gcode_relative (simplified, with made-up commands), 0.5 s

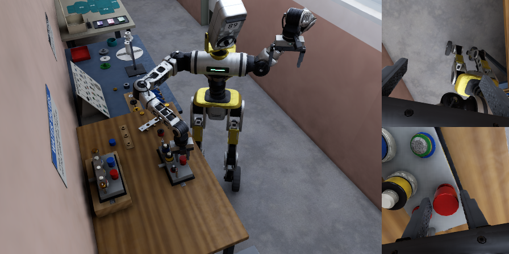R 491 -139 934, 0 0 -100, -35 94 0, 44. L 274 296 1380, 0 0 -100, 0 -100 0, 110. Base. Camera 1439 64 2097, -71 -12 -70, -14 99 -3

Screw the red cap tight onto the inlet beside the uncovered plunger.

T1 G91 G1 X0.0 Y-0.3 Z0.1 A0.0 B0.0 C58.3 S44.1
